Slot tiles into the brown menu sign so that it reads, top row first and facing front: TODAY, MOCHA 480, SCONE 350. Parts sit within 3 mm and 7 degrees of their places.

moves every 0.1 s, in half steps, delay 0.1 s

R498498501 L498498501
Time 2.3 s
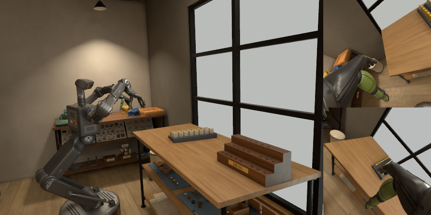C509 R441565705500600500577500564096t515488623i521606624m504606625r487607622l472604602e398554629 L407578795500600500422500437096t515512623i521394624m504394625r487393622l472396602e337541837

Lm500502500
Li498500500m500519499r500511501l500502501
Li496500500m500544485r500542494l502524507
Li495500500m501555462r502563467l506554496
Lm502541456r503551448l507561468
Li498500500m502517469r502523457l505538455
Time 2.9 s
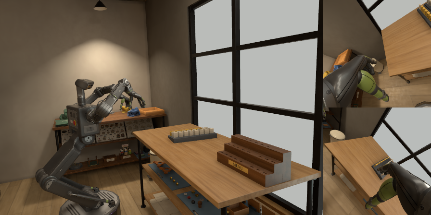C509 R441565705499600500577500564096t515488623i521606624m504606625r487607622l472604602e398554629 L407578795500600500422500437076t515512623i517395624m505448599r488450602l476438605e337541837

Lm501504488l501510466
Lm500501494l500499484
Lm500500496r500500498
R498494501 L498496501r500499496l501500496
R498484501e500488500 L498486501r500500498e502488499
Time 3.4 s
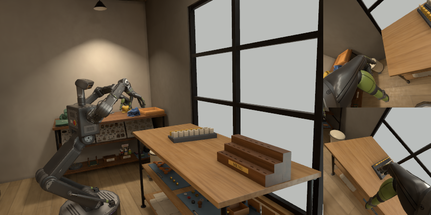C509 R441565705499600500577500564096t515488623i521606624m504606625r487607622l472604602e398554629 L407578795500600500422500437072t515512623i515394624m506456575r490461570l478461561e337541837

R497472502e500474500 L498472501m500500499r500500498e502472499
R497460502e500464500 L498462501r500500499e500462500
R498452501e500458500 L497454502e500458497
R498450501e500454503 L497450502e500456497
R498454501e500458500 L498454501e502458499
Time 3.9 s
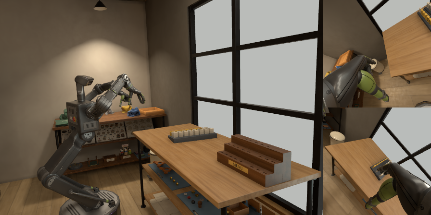C509 R441555705499600500577501564096t515488623i521606624m504606625r487607622l472604602e398546629 L407568795500600500422500437072t515512623i515394624m506456574r490460567l479461559e337533837

R498454501e500460500 L497456500e502458499
R498458501e502462499 L497460500e502460499
R498456501e500460500 L498456501e502458499
R497456502e500460500 L498456501e502458499
R497456502e500460500 L497456500e502458499
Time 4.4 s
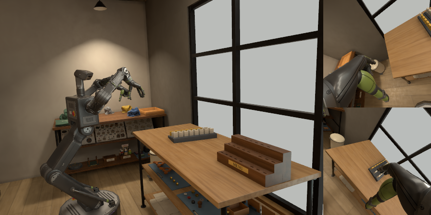C509 R441543705499600500577500564096t515488623i521606624m504606625r487607622l472604602e398534629 L407556795500600500422500437072t515512623i515394624m506456574r490460567l479461559e337521837

R498458501e502462499 L497460500e502460499
R498460501e502464499 L498460501e502460499
R498460501e502464499 L497460502e502460499
R496458501e502462499 L496458501e500460500
R496456501e500460500 L496458501e502460499
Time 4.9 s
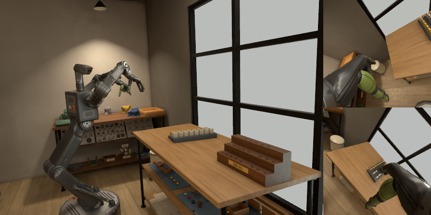C509 R441532705499600500577501564096t515488623i521606624m504606625r487607622l472604602e398522629 L407545795500600500422500437072t515512623i515394624m506456574r490460567l479461559e337510837

R497462502e502464499 L498462501e502462499
R498472501e503472498 L498472501e503466500
R497484500e503486498 L497486500e503480500
hold
hold
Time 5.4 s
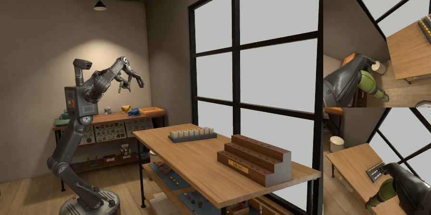C509 R441525705499600500577501564096t515488623i521606624m504606625r487607622l472604602e398514629 L408539795500600500422500437072t515512623i515394624m506456574r490460567l479461559e337501837

hold
hold
hold
B501500498
B503498492
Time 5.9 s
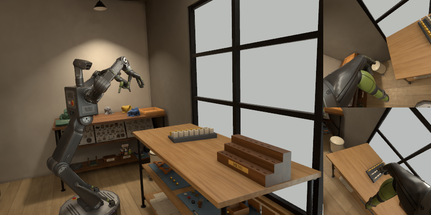C509 R441525705499600500577501564096t515488623i521606624m504606625r487607622l472604602e398514629 L407538795500600500422500437072t515512623i515394624m506456574r490460567l479461559e337501837

B506496484
B509495476
B512493468
B514491461
B517489454
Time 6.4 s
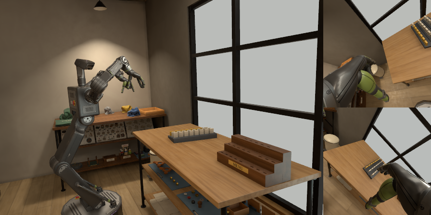C509 R443525695499600500582500557096t515488623i521606624m504606625r487607622l472604602e395514624 L418538788500600500417500444072t515512623i515394624m506456574r490460567l479461559e349501836

B519488447
B521487441
B523485436
B525484432
B526483428
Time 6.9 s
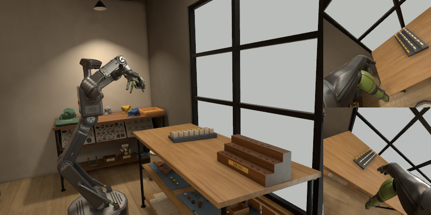C509 R446525670499600500593501537096t515488623i521606624m504606625r487607622l472604602e383514612 L441538766500600500407500464072t515512623i515394624m506456574r490460567l479461559e383501829

B527482424
B528481421
B529481420
B529480419
B529480419
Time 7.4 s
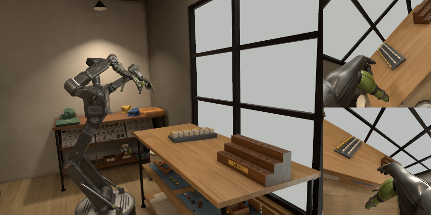C509 R441525637499600500600501508096t515488623i521606624m504606625r487607622l472604602e364514600 L465539730500600500400500493072t515512623i515394624m506456574r490460567l479461559e427501807

B529481420
B528482421
B527482423
B526482426
B525483430
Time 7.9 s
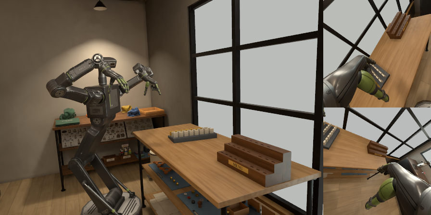C509 R425525606500600500597501478096t515488623i521606624m504606625r487607622l472604602e340514593 L476539687500600500403500524072t515512623i515394624m506456574r490460567l479461559e464501772

B524485435
B522486440
B520487445
B518489452
B515491459
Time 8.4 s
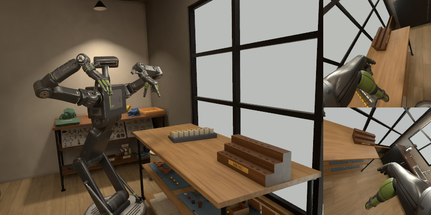C509 R407525585500600501589501455096t515488623i521606624m504606625r487607622l472604602e321514594 L476539652500600500411500546072t515512623i515394624m506456574r490460567l479461559e484501737

B512492465
B510494473
B507496481
B504498489
hold
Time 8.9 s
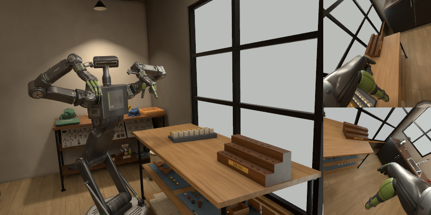C509 R397525578500600501584501446096t515488623i521606624m504606625r487607622l472604602e311514596 L472538637500600500417500555072t515512623i515394624m506456574r490460567l479461559e491501718

hold
hold
hold
hold
L513500518503508498500t500492502i500507502
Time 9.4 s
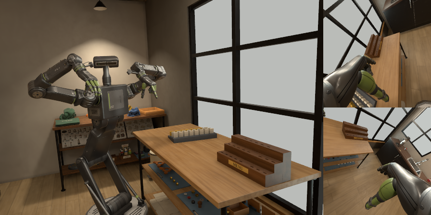C509 R397525578500600500584501446096t515488623i521606624m504606625r487607622l472604602e311514596 L472538637500600500417500555072t515512623i515394624m506456574r490460567l479461559e491501717

L528502537506516495500t500488501i500511501
L536506551508522494500t500489501i500512501
L540510557510526493500t500489500i500512500
L547516562511530492500t500489500i500512500
L553520568512532489500t500489500i500512500
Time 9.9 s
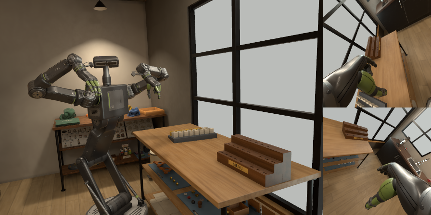C509 R397525578500600500584500446096t515488623i521606624m504606625r487607622l472604602e311514596 L482541648506600506428500570049t515497625i515411625m506456574r490460567l479461559e496505728

L557526572512536489500t500489500i500512500e515534594
L559530578512538486500t500490500i500512500
L562536586511540484500t500490500i500505500
L566542591510542483500t500491500i500505500
L567548592508544481500t500494499i500510498m500500499r500499498
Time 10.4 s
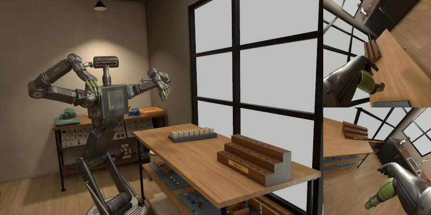C509 R397525578500600501584501446096t515488623i521606624m504606625r487607622l472604602e311514596 L499549669523597512458499591024t515481625i516427626m506456574r490460567l479461559e500516755

L568550591507544480500t500498500i500503500m500500501r500500499
L570554593507544480500t501490498i501510498m500500499r500500499e449550616
L568556594504544479500t499500500i500497501m500500501e437546610
L567558592502544479500e430540597
L567560592502542479500t499505501i499494501
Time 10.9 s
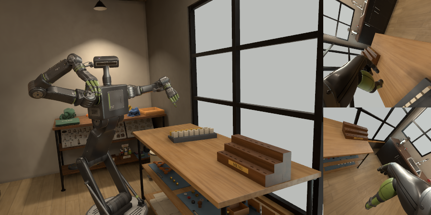C509 R397525578500600501584500446096t515488623i521606624m504606625r487607622l472604602e311514596 L520564694545589503498498600013t515473624i516433625m506457574r490460566l479461559e489532787

L565558586499540478500i499498500
L561556582497538480500
L560556577497536482500
L557554572495536484500
L550552567495532484500
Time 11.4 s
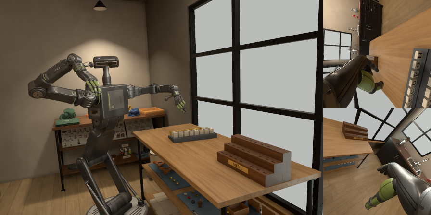C509 R397525578500600500584500446096t515488623i521606624m504606625r487607622l472604602e311514596 L538580716558580482533498594019t515477625i515430625m506456575r490460566l479461559e474538803

L547546560496528485500
L540538550496526488500
L532530539496522491500
L517518522498512494500
L505504506
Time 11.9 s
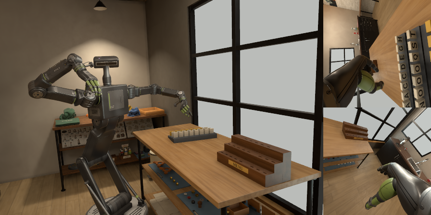C509 R397525578500600500584500446096t515488623i521606624m504606625r487607622l472604602e311514596 L549591730560572465553497585019t515477625i515430625m506456575r490460566l479461559e473539803

hold
hold
L499498498
hold
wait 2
L490496497505486514500
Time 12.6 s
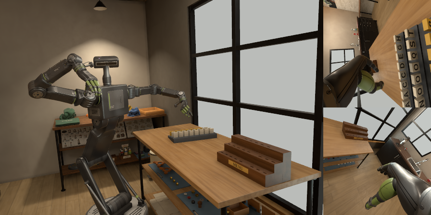C509 R397525578500600500584500446096t515488623i521606624m504606625r487607622l472604602e311514596 L549592730560572465554497584019t515477625i515430625m506456575r490460566l479461559e474539803

L480494493510470527500
L463494490512462536500
L447498490510458540500
L432508489505454544500
L419524488502452546500
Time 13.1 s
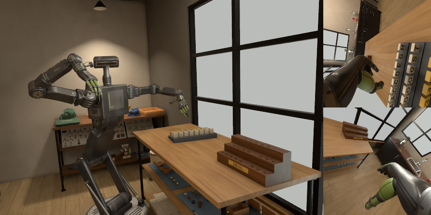C509 R397525578500600500584500446096t515488623i521606624m504606625r487607622l472604602e311514596 L541592729546588486530500595019t515477625i515430625m506456575r490460566l479461559e472538805

L416542491498452547500
L421556492494456545500
L434572495493462538500
L449580496493468530500
L468564497494480519500
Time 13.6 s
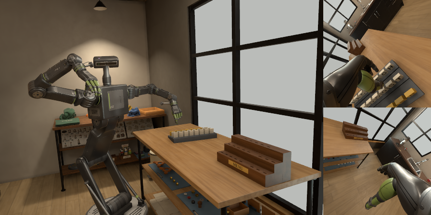C509 R397525578500600500584500446096t515488623i521606624m504606625r487607622l472604602e311514596 L519606727510599496487506599019t515477625i515430625m506456575r490460566l479461559e467538808

L483538498496492508500
L494516499
hold
L500498500500500500500
L500498500
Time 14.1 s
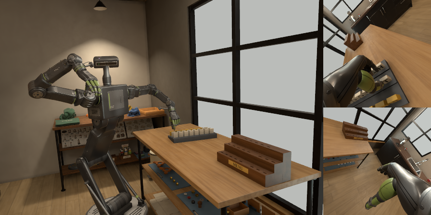C509 R397525578500600500584500446096t515488623i521606624m504606625r487607622l472604602e311514596 L514616726502600493477507597019t515477625i515430625m506456575r490460566l479461559e468538807

L500502500t501494500i500505500
L500518503
L500534503t500494500i500505500
L500536503t500495500i500505500
L500530503t500496500i500505500
L500518500t500496500i500505500
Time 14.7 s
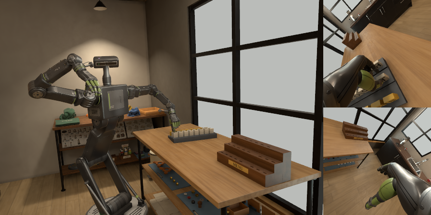C509 R397525578500600500584500446096t515488623i521606624m504606625r487607622l472604602e311514596 L514622727502600493477507597009t515470625i515436625m506456575r490460566l479461559e470539806

Lt500495500i501505500
L500500500t500495500i501505500
L500500500t500495500i501505500
Lt500497499i500504499m500500499
Lt500491497i501509497m500500497r500499498l500500499
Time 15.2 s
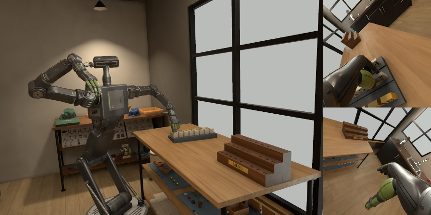C509 R397525578500600500584500446096t515488623i521606624m504606625r487607622l472604602e311514596 L514625727502600493477507597002t515465625i516441626m506456575r490460566l479461559e471540805

Lt501486494i502514494r500500497l500500497
Lt501485494m500500497r500500497
L500496500t502484495i503515495m500500497r500500497l501499497
L500482500503500500500m500500497r500500497
L500464500503498500500m500500497r500500497l501499498
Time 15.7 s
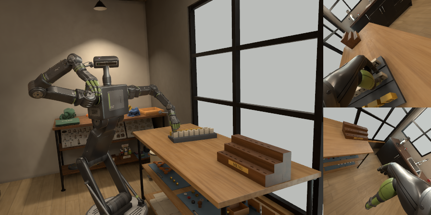C509 R397525578500600500584500446096t515488623i521606624m504606625r487607622l472604602e311514596 L514625727502600493477507597000t515464624i516443625m506456571r490460562l479461556e471540805

L503442498500490500500m500500497r500500497l500500498
L508426491500480500500
L524416479500470500500i501515494m500500497r500499497l500500498
L540412470500464500500
L557416460500462500500t502485495m500500497l500499498
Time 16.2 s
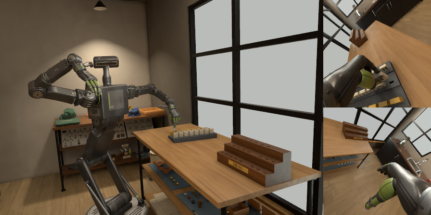C509 R396525578500600500584500446096t515488623i521606624m504606625r487607622l472604602e311514596 L517608725503600494464506593000t515464624i517443626m506456566r490460558l479460553e467537808

L568424451500458500500
L574432445500456500500m500499498r500499499l500499499
Re502500499 L574442445500456500500e566496445
L573452448500458500500
L572458449502462499500r499498499
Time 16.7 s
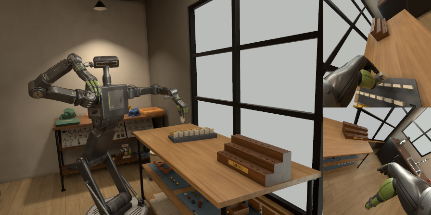C509 R397525578500600500584501446096t515488623i521606624m504606625r487607622l472604602e311514596 L535589712504600496431506572000t515464625i516443626m506455563r490458556l478459551e480539798

L561472454500466500500
L550478463499472498500
L532488476500482497500
L518496487
L508498497500498500500
